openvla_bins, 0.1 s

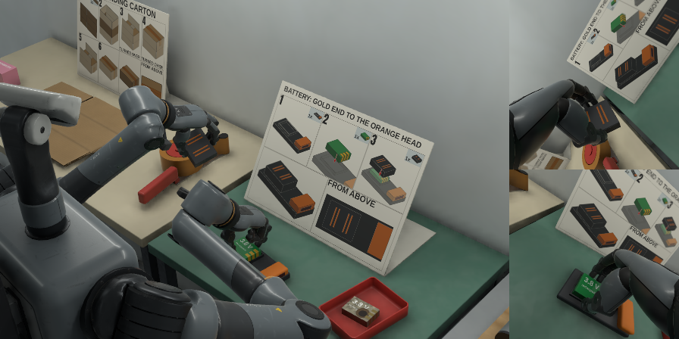R -22 163 1754, 1 78 63, 79 -39 48, 42, tips 17 16 124, 26 75 125, 6 74 124, -14 43 56. L -131 -56 1845, 6 58 81, -83 48 -28, 52, tips 17 -13 124, 27 -82 125, 6 -82 125, -14 -43 57. Camera 1173, -5 -82 -57

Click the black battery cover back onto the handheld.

128 122 124 128 128 128 121 128 127 128 128 128 128 128 128 128 128 128 128 128 129 128 128 128 128 100 128 128 128 128 128 128 128 128 128 128 128 128
